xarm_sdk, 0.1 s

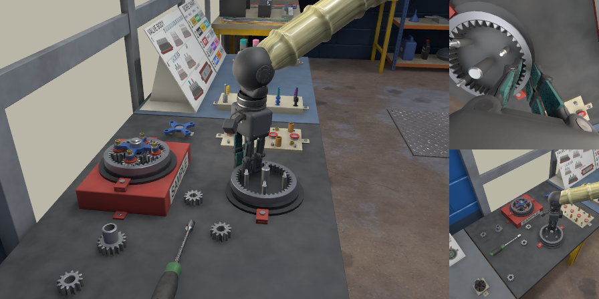R 695 -294 41, 4 -3 -100, 81 -59 4, 20. Base. Camera 456 475 509, 32 -82 -47, -93 -36 0
arm.set_servo_cartesian([695.4, -293.8, 40.9, 177.5, 0.0, 53.8])
arm.set_gripper_position(151)
base.move(0.0, 0.0, 0.0)

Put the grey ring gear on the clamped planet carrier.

arm.set_servo_cartesian([695.9, -294.3, 36.7, 179.7, -0.2, 53.7])
arm.set_gripper_position(0)
